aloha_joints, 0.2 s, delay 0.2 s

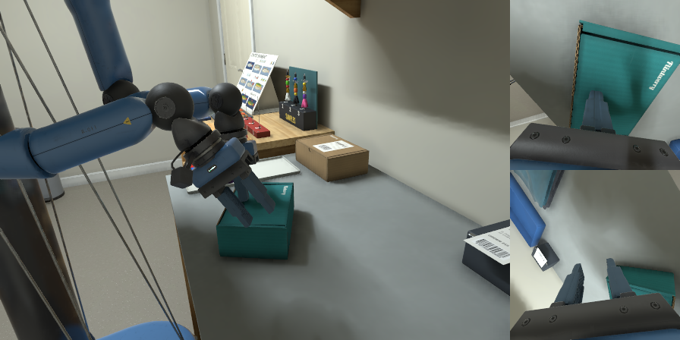R joints -10 -8 113 -10 -71 -74, 504 -178 161, 57 -6 -82, -81 9 -57, 40. L joints -23 3 95 7 -87 -72, 454 31 88, 13 -18 -98, 99 -7 14, 0. Torso joints 816. Base. Camera 558 -698 449, -9 92 -38, 100 7 -6
[-0.394, 0.052, 1.653, 0.121, -1.518, -1.257, 0.00, -0.171, -0.141, 1.976, -0.166, -1.247, -1.286, 0.42, 0.816, 0.000, 0.000, 0.000]

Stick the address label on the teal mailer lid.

[-0.236, 0.085, 1.714, 0.206, -1.623, -1.386, 0.00, -0.172, -0.141, 1.978, -0.167, -1.249, -1.286, 0.42, 0.816, 0.000, 0.000, 0.000]
